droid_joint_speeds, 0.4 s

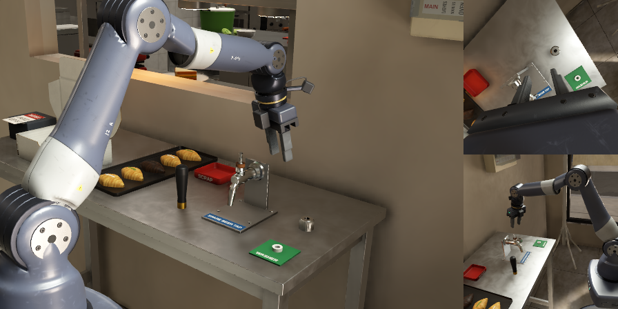R joints 18 38 62 -3 66 -165, 609 -195 178, 21 -13 -97, -54 -84 -1, 42. Torso joints 483. Base. Camera -499 -627 576, 85 42 -33, 46 -89 3

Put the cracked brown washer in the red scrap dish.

[-0.32, -0.39, 0.51, -0.10, -0.42, 0.05, 0.62, 0.000, 0.000, 0.000, 0.000]
